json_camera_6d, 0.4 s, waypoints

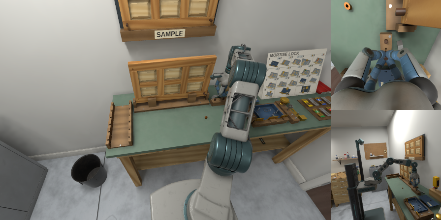R 356 -105 910, 0 66 75, 59 -61 53, 6, tips 0 -12 157, 12 0 157, 0 13 157, -13 0 157. Base. Head -9 49. Camera 657, 0 -66 -75
{"arm": {"position": [0.356, -0.105, 0.910], "rotation": [-0.806, -0.442, 0.393, 0.592, -0.608, 0.529], "gripper": 0.006, "thumb": [0.000, -0.012, 0.157], "index": [0.012, 0.000, 0.157], "middle": [0.000, 0.013, 0.157], "ring": [-0.013, 0.000, 0.157]}, "base": [0.000, 0.000, 0.000], "head": [-0.149, 0.848]}

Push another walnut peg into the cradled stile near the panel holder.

{"arm": {"position": [0.340, -0.107, 0.889], "rotation": [-0.810, -0.466, 0.355, 0.586, -0.637, 0.501], "gripper": 0.000, "thumb": [0.000, 0.002, 0.149], "index": [-0.010, 0.000, 0.144], "middle": [0.000, -0.009, 0.144], "ring": [0.009, 0.000, 0.144]}, "base": [0.000, 0.000, 0.000], "head": [-0.150, 0.848]}
